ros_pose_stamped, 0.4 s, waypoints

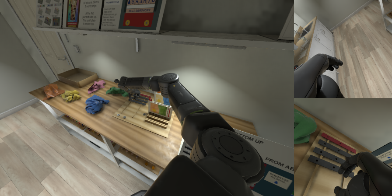R 600 -413 96, 3 9 -100, 20 -98 -8, 28, tips 15 25 124, 24 68 125, 6 69 125, -10 41 66, -22 39 59. L 277 382 343, 0 0 -100, -87 -50 0, 96, tips 15 12 123, 21 -106 124, 4 -106 125, -13 -107 122, -28 -104 102. Base. Head -43 39. Camera 55 -58 620, 57 -54 -62, -68 -73 0
right_pose: {position: {x: 0.5995, y: -0.4132, z: 0.0958}, orientation: {x: -0.994, y: -0.098, z: -0.019, w: 0.041}}
right_gripper: {position: 0.0278}
right_thumb: {thumb_x: 0.0149, thumb_y: 0.0255, thumb_z: 0.1241}
right_index: {index_x: 0.0239, index_y: 0.0680, index_z: 0.1254}
right_middle: {middle_x: 0.0058, middle_y: 0.0686, middle_z: 0.1248}
right_ring: {ring_x: -0.0102, ring_y: 0.0407, ring_z: 0.0662}
right_little: {little_x: -0.0218, little_y: 0.0395, little_z: 0.0592}
left_pose: {position: {x: 0.2769, y: 0.3816, z: 0.3432}, orientation: {x: -0.866, y: 0.500, z: 0.000, w: 0.001}}
left_gripper: {position: 0.0960}
left_thumb: {thumb_x: 0.0151, thumb_y: 0.0120, thumb_z: 0.1231}
left_index: {index_x: 0.0211, index_y: -0.1057, index_z: 0.1242}
left_middle: {middle_x: 0.0040, middle_y: -0.1062, middle_z: 0.1253}
left_ring: {ring_x: -0.0125, ring_y: -0.1069, ring_z: 0.1215}
left_little: {little_x: -0.0281, little_y: -0.1044, little_z: 0.1022}
base: {forward: 0.0000, left: 0.0000, turn_left: 0.000}
head: {pan: -0.753, tilt: 0.673}

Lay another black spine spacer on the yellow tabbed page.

right_pose: {position: {x: 0.6203, y: -0.4619, z: 0.0642}, orientation: {x: -0.982, y: -0.189, z: -0.001, w: 0.001}}
right_gripper: {position: 0.0283}
right_thumb: {thumb_x: 0.0151, thumb_y: 0.0254, thumb_z: 0.1241}
right_index: {index_x: 0.0239, index_y: 0.0679, index_z: 0.1254}
right_middle: {middle_x: 0.0058, middle_y: 0.0687, middle_z: 0.1248}
right_ring: {ring_x: -0.0102, ring_y: 0.0407, ring_z: 0.0664}
right_little: {little_x: -0.0215, little_y: 0.0394, little_z: 0.0585}
left_pose: {position: {x: 0.2770, y: 0.3816, z: 0.3432}, orientation: {x: -0.866, y: 0.500, z: 0.000, w: 0.000}}
base: {forward: -0.0001, left: 0.0000, turn_left: 0.000}
head: {pan: -0.751, tilt: 0.672}
